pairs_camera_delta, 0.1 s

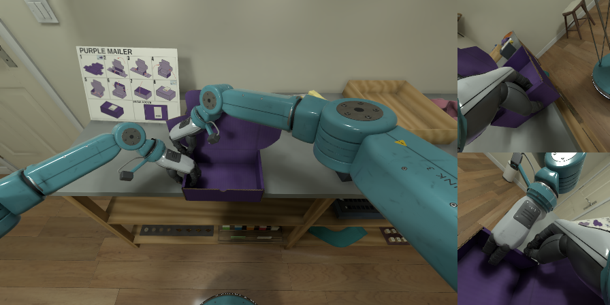R -130 2 587, 0 66 75, -99 -9 8, 0, tips 14 47 122, 24 45 124, 4 50 124. L -132 93 588, 4 66 75, -100 5 1, 10, tips 15 -35 124, 21 -61 126, 4 -60 126. Base. Head 0 49. Camera 1347, 0 -66 -75

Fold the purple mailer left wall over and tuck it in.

R: position x=+1 y=+4 z=+8 thumb thumb_x=+0 thumb_y=-3 thumb_z=+1 index index_x=-3 index_y=+4 index_z=+1 middle middle_x=+0 middle_y=+1 middle_z=+1 | L: position x=+0 y=+0 z=+0 grip=-1 thumb thumb_x=+0 thumb_y=+0 thumb_z=+0 index index_x=+0 index_y=+0 index_z=+0 middle middle_x=+0 middle_y=+1 middle_z=-1 | base forward=+0 left=+0 turn_left=+0.0
